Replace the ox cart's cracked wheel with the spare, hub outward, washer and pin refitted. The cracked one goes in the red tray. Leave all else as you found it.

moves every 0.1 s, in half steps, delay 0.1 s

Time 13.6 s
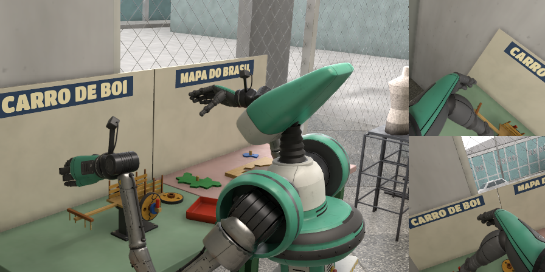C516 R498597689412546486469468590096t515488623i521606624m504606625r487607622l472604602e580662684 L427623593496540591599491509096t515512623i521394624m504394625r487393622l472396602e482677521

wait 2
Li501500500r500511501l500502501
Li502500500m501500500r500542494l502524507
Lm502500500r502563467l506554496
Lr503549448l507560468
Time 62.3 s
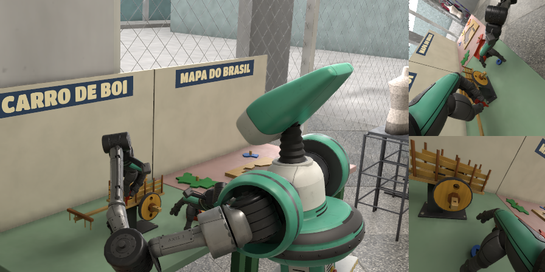C516 R488693661467594508460478589096t515488623i524606624m506606625r490540566l478539560e589686662 L451650619473594521443502418002t514462624i523448625m506443625r490457556l478458551e464649522

R509512508494482466500
R509512508495484467500
R508508506495486470500
R507506505496488477500
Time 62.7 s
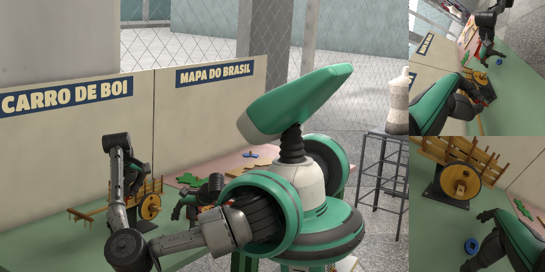C516 R491696662490599502446493584096t515488623i524606624m506606625r490540566l478539560e584684664 L451650619473594521443502418002t514462624i523448625m506443625r490457556l478458551e464649522

R504504502497492484500
R503502500499496490500
hold
R500500500
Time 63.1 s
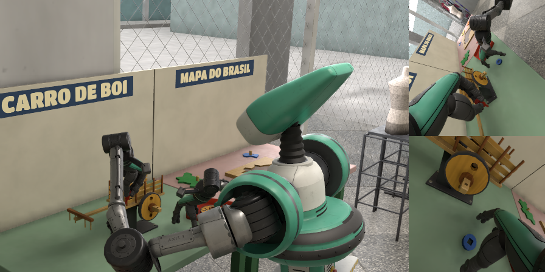C516 R492697662500600500441500581096t515488623i524606624m506606625r490540566l478539560e582684665 L451650619473594521443502418002t514462624i523448625m506443625r490457556l478458551e464649522

hold
hold
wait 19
Lt500487496m499511495
hold
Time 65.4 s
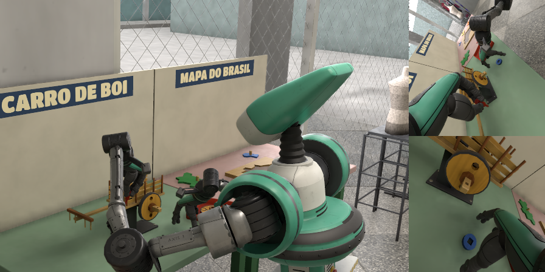C516 R492697662500600500441500581096t515488623i524606624m506606625r490540566l478539560e582684665 L451650619473594521443502418002t514462624i523448625m506443625r490457556l478458551e464649522

hold
hold
hold
R503504500t500507502i500496501m500498500
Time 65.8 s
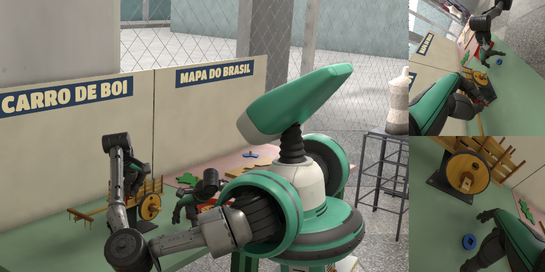C516 R492697662500600500441500581096t515488623i524606624m506606625r490540566l478539560e582684665 L451650619473594521443502418001t515462624i523448625m505443625r490457556l478458551e464649522

R504510502t500513502i500489501m500492500
R506516500t500516501i500485501m500488500
R504518499t500512500i500488500m500488500
R503518500t499510500i500488500m500488500
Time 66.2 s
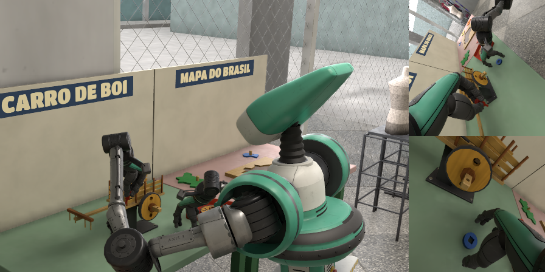C516 R493700663500600500441500581073t516504625i524590625m506594625r490540566l478539560e584684665 L451650619473594521443502418001t515462624i523448625m505443625r490457556l478458551e464649522

R500514500t499512500i500488500m500488500e510496505
R500512500t500507500i500494500m500488500e508496503 Lt498488496
R500510500t500504500i500495500m500495500e506500500
R502508499t500503500m500495500
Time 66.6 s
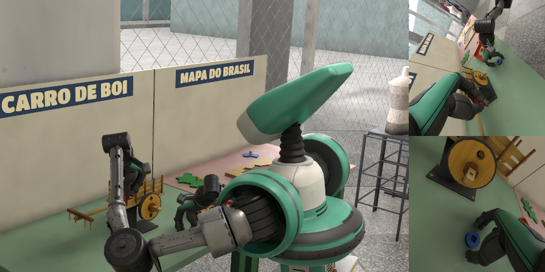C516 R493702663500600500441500581052t515513625i524580625m506581625r490540566l478539560e585684665 L451650619473594521443502418001t515462624i523448625m505443625r490457556l478458551e464649522

Rt500500499i500499500m500499500
Rt501507499i499496499m500495499r500501499l500501499
Rt501515498i499492499m500492499r500500497l501500497
Ri499492499r500500497l501501497
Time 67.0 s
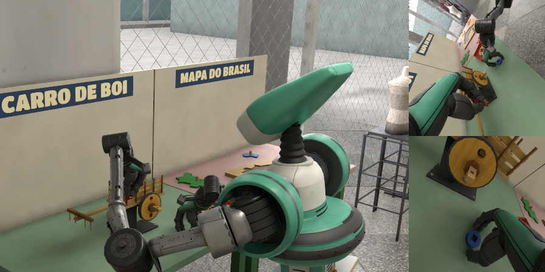C516 R493703663500600500441500581044t515518624i523577625m506577625r490540565l478539559e586684665 L451650619473594521443502418001t515462624i523448625m505443625r490457556l478458551e464649522

Rt501517497i500490499m500491498r500500497
Rt501513497i500490499m500492498r500500497l501500498
Rt501514497i499489499m500490498r500500497l500500498
Rt501515496i499489498r500500497l500500498
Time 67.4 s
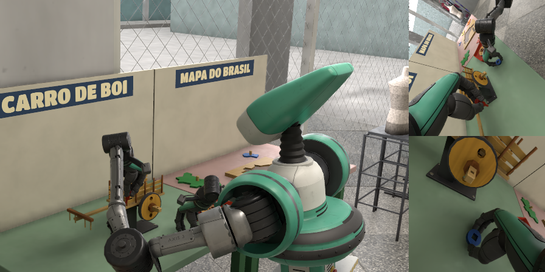C516 R493703663500600500441500581032t516525623i524572625m506572624r490540561l479540555e586684665 L451650619473594521443502418001t515462624i523448625m505443625r490457556l478458551e464649522

Rt501516496i499489498m500490498r500500497l500500498
Rt501517496r500501497l500501498
R502500499
R502488499498500501500
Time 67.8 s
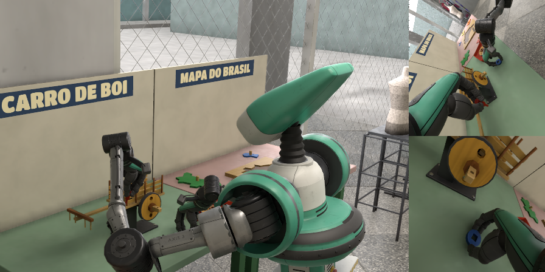C516 R493703663500600500441500581031t515524624i524571625m506571625r490541557l479541553e586684665 L451650619473594521443502418001t515462624i523448625m505443625r490457556l478458551e464649522

R499476498500502503500r499501499l500501498 Lt497488495
R497468497502506511500
R498466494503512521500
R498470491503516529500t502518495r500502499
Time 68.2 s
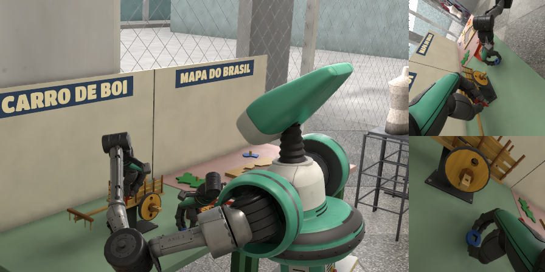C516 R493698662495600501444496583031t515524624i524570625m506570625r490541556l478541551e585684665 L451650619473594521443502418002t514462624i523448625m505443625r490457556l478458551e464649522

R497478490503518531500
R495484488502518533500
R494486487503518534500
R495488485503518534500 Lt498487495i500502499m501512494
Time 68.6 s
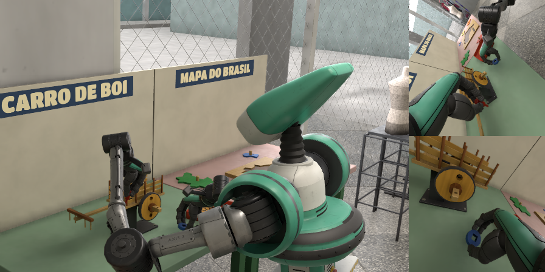C516 R491693660470595506459482589031t515524624i524570625m506570625r490543556l478542551e590687661 L451650619473594521443502418002t514462624i523448625m505443625r490457556l478458551e464649522

R497490487503518534500e523508483 Lt498486495
R495490488503518534500e518508484
R494490490505520533500
R494492487502520533500
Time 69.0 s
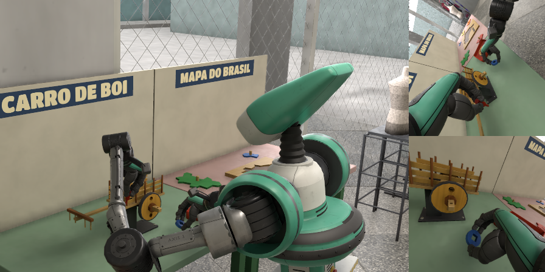C516 R489691658452587512474473593031t515524624i524570625m506570625r490543556l478542551e594688658 L451650619473594521443502418002t514462624i524449625m507443625r490457556l478458551e464649522

R494492487503518534500
R494492487503518534500
R494490490505518533500 Li499500500
R492490488503518531500
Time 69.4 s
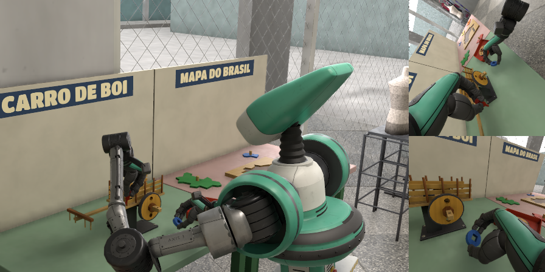C516 R487689656435573521494467594031t515524624i524570625m506570625r490543556l478542551e596691653 L451650619473594521443502418002t514462624i524449625m507443625r490457556l478458551e464649522

R494492487503520534500t503518495e495510475
R494492487503520534500
R492492488503518534500 Lt499487496m499511495
R491492487502518533500
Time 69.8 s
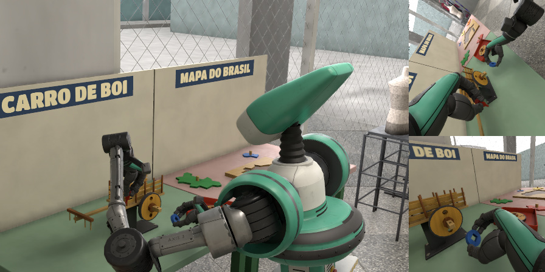C516 R486686654423555533515465593031t517524624i524570625m506570625r490543556l478542551e594693647 L451650619473594521443502418002t514462624i523448625m507442625r490457556l478458551e464649522

R491492487503518534500
R491492487505518533500 Lt499487495m499512494
R491492489505520533500
R490492488502520533500
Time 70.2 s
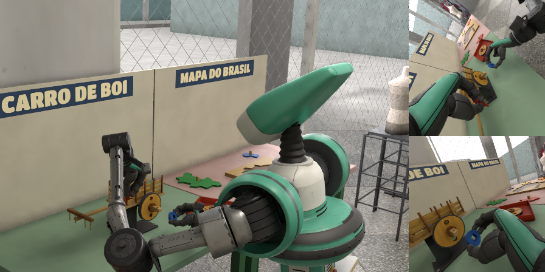C516 R483684651417535544534469589031t517524624i524570625m506570625r490543556l478542551e591695641 L451650619473594521443502418002t514462624i523448625m506442625r490457556l478458551e464649522

R490492488503518534500
R488492489503518534500
R485492492503518531500e456502480
R480492496502516530500
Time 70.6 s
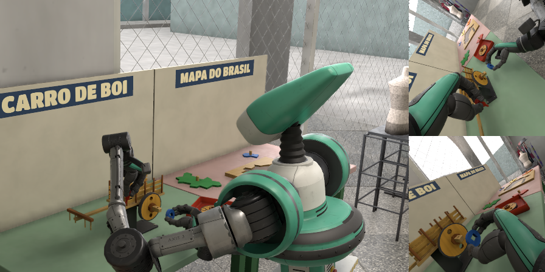C516 R481681649419511557554479581031t517524624i524570625m506570625r490543556l478542551e582697634 L451650619473594521443502418002t514462624i523448625m506442625r490457556l478458551e464649522

R477492501504514526500
R477494510501510517500
R478496514
R485500510
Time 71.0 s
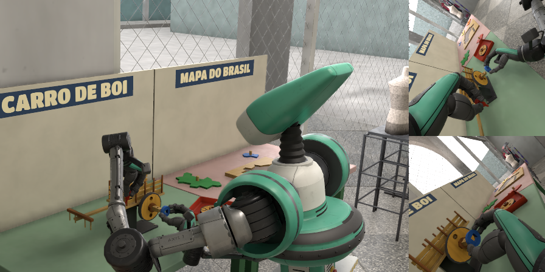C516 R477679651422500563562485577031t517524624i524570625m506570625r490543556l478542551e575696631 L451650619473594521443502418002t514462624i523448625m506442625r490457556l478458551e464649522

R494500505500500500500
Lt500487495
hold
hold
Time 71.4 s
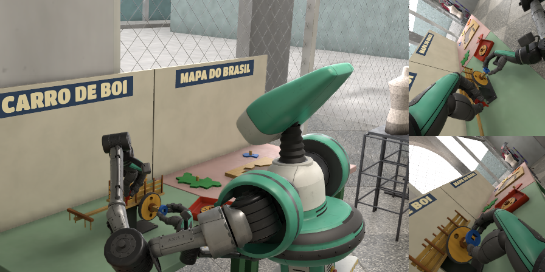C516 R475679652423500563563486577031t517524624i524570625m506570625r490543556l478542551e573696631 L451650619473594521443502418002t514462624i523448625m506442625r490457556l478458551e464649522

R499500498497502500500
R496502501496504501500
R494502502494506502500
R493500504494506502500
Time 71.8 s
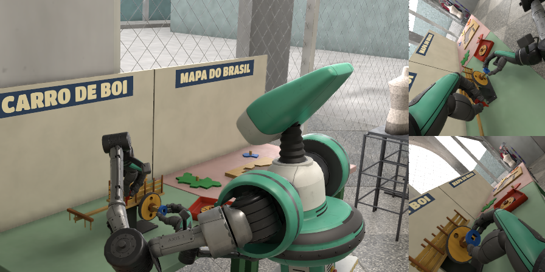C516 R475680652424501565564488576031t517524624i524570625m506570625r490543556l478542551e572696630 L451650619473594521443502418002t514462624i523448625m506443625r490457556l478458551e464649522

R492500506
R492500506
R492500506
R492498506
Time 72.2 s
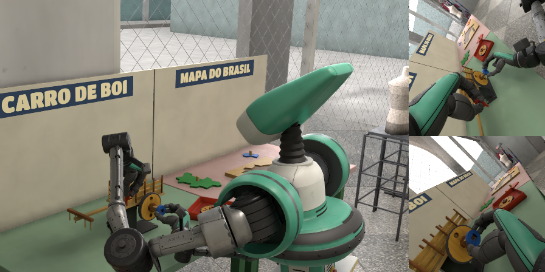C516 R473680653425502566566489575031t517524624i524570625m506570625r490543556l478542551e570696629 L451650619473594521443502418002t514462624i523448625m506443625r490457556l478458551e464649522

R492498506
R492498506t501518495
R491500508
R491500508
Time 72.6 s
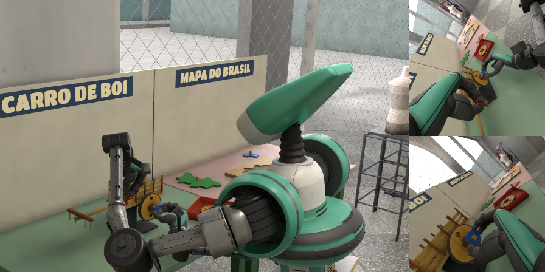C516 R472680654425502566566489575031t517524624i524570625m506570625r490543556l478542551e569695630 L451650619473594521443502418002t514462624i523448625m506443625r490457556l478458551e464649522

R492500506 Lt501487496
R492498506
R492498506
R492498506
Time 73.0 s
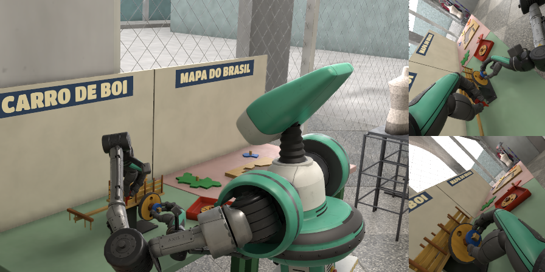C516 R470680656425502566566489575031t516524624i524570625m506570625r490543556l478542551e567695630 L451650619473594521443502418002t514462624i523448625m506443625r490457556l478458551e464649522

R492500506
R492500506
hold
hold
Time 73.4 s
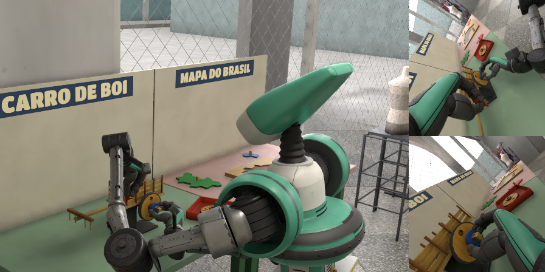C516 R468680657425502566566489575031t516524624i524570625m506570625r490543556l478542551e566694630 L451650619473594521443502418002t514462624i523448625m506443625r490457556l478458551e464649522

hold
R498498501t500509498i499495499m500496499
Rt500501500i500499500m500499500
Rt500499500i500501500m500501500
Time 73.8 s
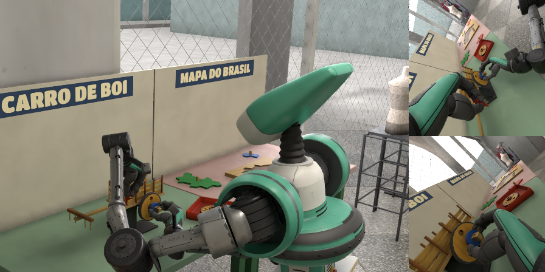C516 R468680657425502566566489575032t516524624i524571625m506570625r490543556l478542551e566694630 L451650619473594521443502418002t514462624i523448625m506443625r490457556l478458551e464649522

R498500501t500499500i500502500m500502500
Rt501498500i500502500m500502500
Rt500498500i500503500m500503500
Rt500491500i500508500m500508500r500498504l500499503
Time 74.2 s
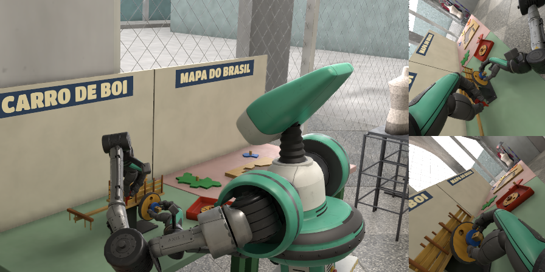C516 R468680658425502566566489575037t516521624i524574625m506573625r490543556l478542551e566694630 L451650619473594521443502418002t514462624i523448625m506443625r490457556l478458551e464649522

R506500495t499488500i500511500m500511500r500499504 L505502509
R514500488r500498507l501498506 L511504519500500497500
R524500482l500499504 L520506538500500494500
R535498476r500501503l500500503 L528510558501500492500
